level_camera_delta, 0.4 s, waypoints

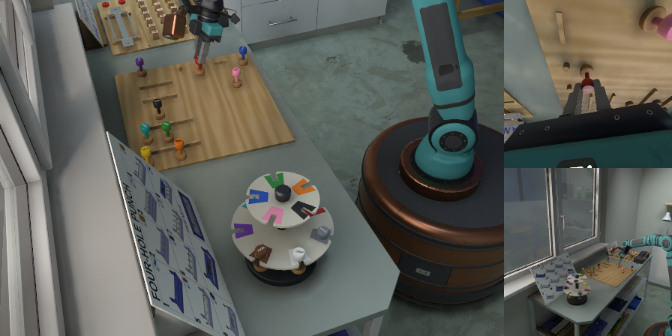R -179 887 1385, -28 94 -18, 54 0 -84, 22. Camera 956, -2 70 71, 100 2 0

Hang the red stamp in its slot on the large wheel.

R564444384500500500479
